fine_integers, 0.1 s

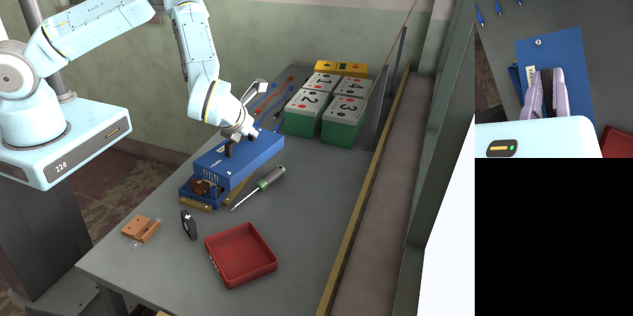R 595 179 147, 13 69 -71, 98 -19 -1, 15. Camera 916 -495 582, -39 73 -56, 89 45 -4
59479,17869,14705,-19551,-15972,-7920,1453

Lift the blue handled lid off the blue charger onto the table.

64840,17206,14705,-20690,-14950,-8477,0
